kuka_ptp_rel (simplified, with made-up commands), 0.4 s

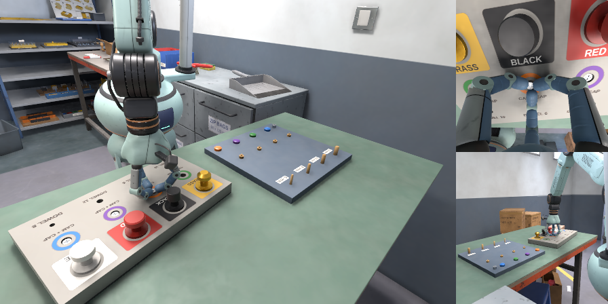R joints 19 40 101 5 32 88, 466 -173 31, 1 0 -100, -36 -93 0, 9, tips 0 -15 133, 9 5 132, -11 6 132. Torso joints 282. Base. Camera 922 -316 383, -70 53 -47, 59 81 4

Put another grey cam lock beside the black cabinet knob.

PTP_REL {A1 -0.38, A2 -0.52, A3 0.75, A4 -0.07, A5 -0.26, A6 0.43}
GRIP(24.1)
SET_thumb({thumb_x 0.0, thumb_y -13.3, thumb_z 3.0})
SET_index({index_x 13.5, index_y 9.0, index_z 3.5})
SET_middle({middle_x -13.3, middle_y 8.3, middle_z 3.5})
